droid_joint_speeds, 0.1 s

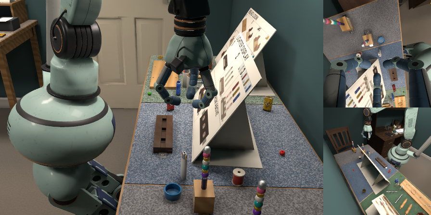R joints 72 13 105 10 59 171, 145 -422 246, 1 -1 -100, -38 92 -1, 30, tips 0 -23 133, 20 11 132, -20 11 133. Torso joints 248. Base. Camera -106 -951 548, 30 83 -47, 94 -34 0

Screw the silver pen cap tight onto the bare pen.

[0.01, -0.06, 0.05, 0.00, 0.01, -0.01, 0.78, 0.000, 0.000, 0.000, 0.000, 0.000, 0.000, 0.000, 0.000, 0.000, 0.000, 0.000, 0.000, 0.00]
